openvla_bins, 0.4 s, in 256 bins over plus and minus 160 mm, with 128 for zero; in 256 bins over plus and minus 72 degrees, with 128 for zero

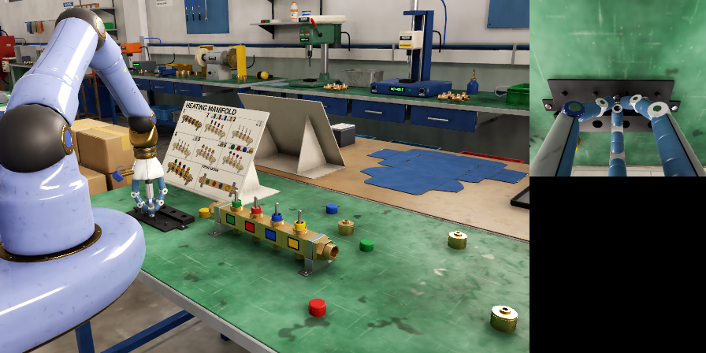R -320 88 1329, 3 96 29, -27 -28 92, 10, tips 0 -14 145, 11 6 146, -11 6 146. Base. Camera 506, -3 -95 -30

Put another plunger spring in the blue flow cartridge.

140 101 106 128 128 128 0 128 128 128 128 128 128 128 128 128 128 128 128
